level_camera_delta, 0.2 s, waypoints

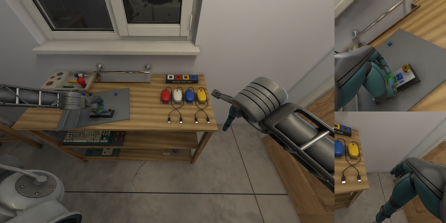R 244 389 267, 0 100 0, 65 0 76, 96, tips 15 -12 123, 21 106 124, 4 106 125, -13 107 122. L -384 580 450, 0 100 0, 2 0 -100, 5, tips 18 -32 107, 18 -59 109, 6 -45 63, -10 -42 56. Camera 625, 0 80 61, 100 0 0

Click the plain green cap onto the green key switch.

L500503501500502500495t500496497i501506497m500500500r500500500
